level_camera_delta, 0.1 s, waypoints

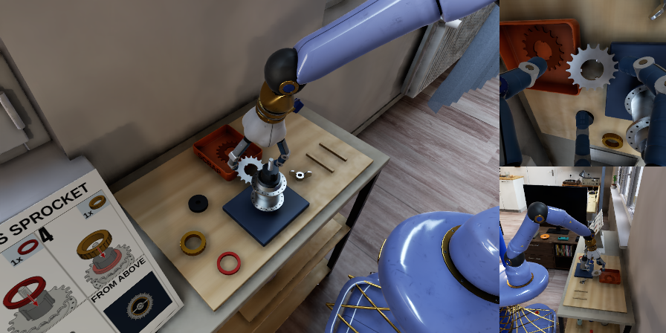R 20 545 520, -19 96 18, 18 22 -96, 88, tips 0 -52 147, 45 26 147, -45 26 147. Camera 635, 2 75 66, 100 -2 0

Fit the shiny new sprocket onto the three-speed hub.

R500527496500501501499t500501500i499500500m500500500
